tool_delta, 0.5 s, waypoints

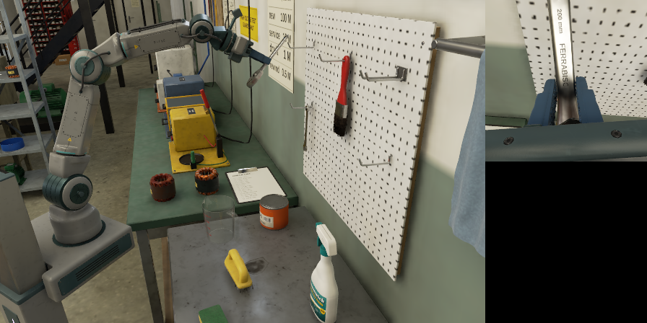R 62 224 1239, 85 49 20, 31 -14 -94, 21. Camera 861, -2 42 91, 100 5 0

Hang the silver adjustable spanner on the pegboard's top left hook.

R491498512500499499479
